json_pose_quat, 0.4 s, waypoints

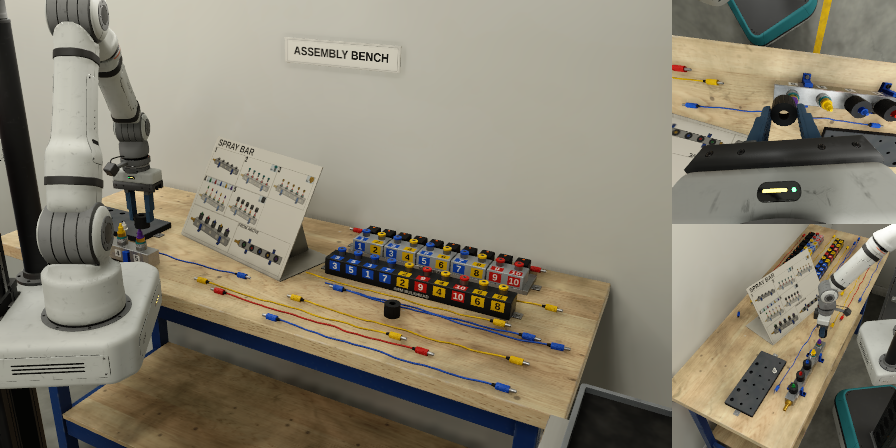R 96 397 145, 1 -1 -100, -92 39 -1, 36. Base. Camera 426 -1151 741, 9 92 -38, 100 -9 1
{"arm": {"position": [0.096, 0.397, 0.145], "rotation": [0.000, 0.554, -0.832, 0.007], "gripper": 0.036}, "base": [0.000, 0.000, 0.000]}

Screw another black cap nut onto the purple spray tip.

{"arm": {"position": [0.085, 0.405, 0.142], "rotation": [0.003, 0.584, -0.812, 0.004], "gripper": 0.026}}
